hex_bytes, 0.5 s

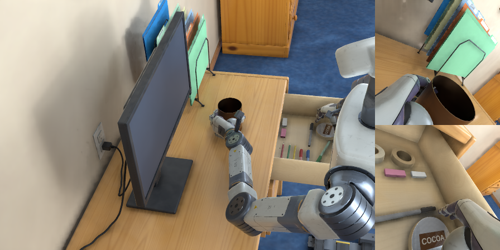R 454 1400 1523, -1 100 0, -47 0 88, 96, tips 15 -15 121, 20 105 124, 4 109 124, -13 109 120, -28 106 101. L 59 1204 1409, 40 31 86, 91 0 -42, 80, tips 15 1 124, 21 -94 125, 4 -95 125, -12 -95 122, -28 -92 108. Base. Camera 1429, -6 66 75, 100 8 0

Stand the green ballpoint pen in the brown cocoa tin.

8008016BE8008008000008008008008008008008008008008008008007F58207E68008008008008008005158008008008008008008008008007FD7F37F681181180A800800800
